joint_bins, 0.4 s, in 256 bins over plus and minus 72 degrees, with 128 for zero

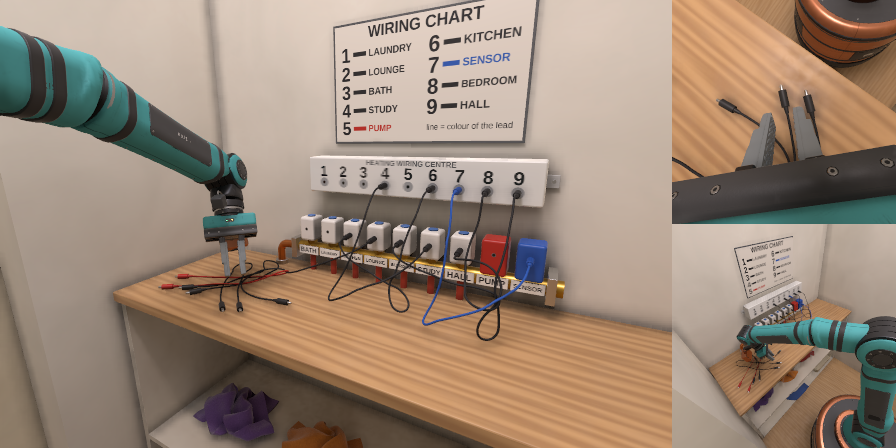R joints -11 12 102 -14 91 -29, 661 60 78, -34 -32 -88, -68 73 0, 22. Camera 80 -456 366, 88 41 -25, 42 -91 -2

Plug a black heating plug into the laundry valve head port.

128 128 128 128 128 128 50
